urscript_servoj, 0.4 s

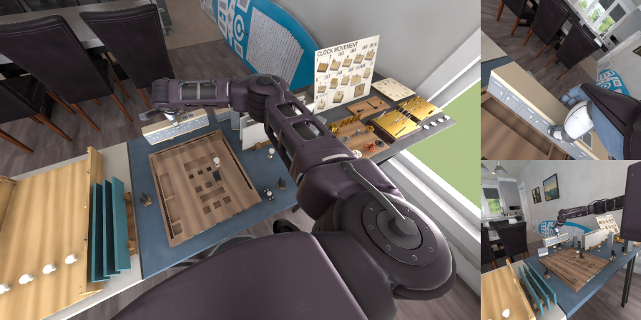R joints 82 16 -91 75 50 -68 66, 623 6 186, -1 -1 -100, 100 3 -1, 32, tips 13 17 104, 20 62 105, 6 62 105, -9 36 47, -18 35 43. Torso joints 683. Base. Head -25 58. Camera 115 -30 629, 48 -22 -85, -42 -91 0
servoj([1.4369, 0.2727, -1.5939, 1.3163, 0.8723, -1.1887, 1.1564])
rq_move(153)
set_thumb([0.013, 0.017, 0.104])
set_index([0.020, 0.062, 0.105])
set_middle([0.006, 0.062, 0.105])
set_ring([-0.009, 0.036, 0.047])
set_little([-0.018, 0.035, 0.043])
set_torso([0.683])
set_base([0.000, 0.000, 0.0000])
set_head([-0.4347, 1.0114])

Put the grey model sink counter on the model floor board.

servoj([1.2701, 0.1664, -1.6080, 1.1221, 0.7359, -1.0496, 1.1730])
rq_move(199)
set_thumb([0.015, 0.046, 0.095])
set_index([0.019, 0.047, 0.101])
set_middle([0.005, 0.047, 0.100])
set_little([-0.018, 0.034, 0.043])
set_base([0.000, 0.000, 0.0001])
set_head([-0.4324, 1.0116])
